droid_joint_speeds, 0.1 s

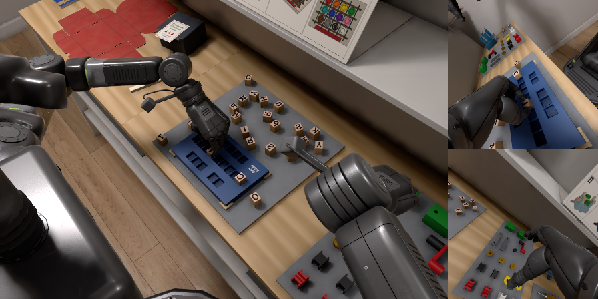R joints 131 59 -111 128 -103 73 -109, 433 -211 1032, 0 0 -100, 100 0 0, 96, tips 15 -12 123, 21 106 124, 4 106 125, -13 107 122, -28 104 102. L joints 58 60 -63 106 101 -64 -53, 407 205 824, 0 -1 -100, -4 100 -1, 3, tips 15 -35 124, 16 -61 125, 7 -45 63, -10 -43 56, -22 -42 51. Torso joints 250. Base. Camera 115 -338 1612, 32 52 -79, 77 -63 -11

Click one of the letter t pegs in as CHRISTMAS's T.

[0.00, 0.01, 0.00, 0.01, 0.00, 0.00, 0.00, 0.00, 0.000, 0.000, 0.000, 0.000, 0.000, 0.000, 0.000, 0.000, 0.000, 0.000, 0.000, 0.000, 0.000, 0.000, 0.000, 0.04, 0.02, 0.03, 0.04, 0.02, -0.05, 0.05, 1.00, -0.030, 0.180, 0.070, -0.030, -0.190, 0.080, 0.000, 0.000, 0.000, 0.000, 0.000, 0.000, 0.000, 0.000, 0.000, 0.000, 0.000, 0.000, 0.00]
